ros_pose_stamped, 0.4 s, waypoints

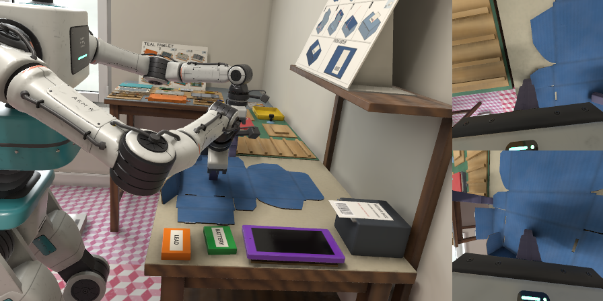R 481 40 16, 7 60 -80, -7 -80 -60, 0. L 566 219 21, 0 2 -100, -9 -100 -1, 0. Base. Camera 321 -929 424, 18 93 -32, 98 -16 9
right_pose: {position: {x: 0.4805, y: 0.0397, z: 0.0162}, orientation: {x: -0.948, y: 0.044, z: -0.020, w: 0.315}}
right_gripper: {position: 0.0000}
left_pose: {position: {x: 0.5659, y: 0.2192, z: 0.0211}, orientation: {x: -0.999, y: 0.044, z: 0.000, w: 0.008}}
left_gripper: {position: 0.0000}
base: {forward: 0.0000, left: 0.0000, turn_left: 0.000}

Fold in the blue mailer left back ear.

right_pose: {position: {x: 0.4806, y: 0.0400, z: 0.0023}, orientation: {x: -0.950, y: 0.045, z: -0.016, w: 0.309}}
right_gripper: {position: 0.0004}
left_pose: {position: {x: 0.5595, y: 0.1798, z: 0.0611}, orientation: {x: -0.999, y: 0.046, z: 0.001, w: 0.000}}
base: {forward: -0.0005, left: -0.0001, turn_left: 0.000}
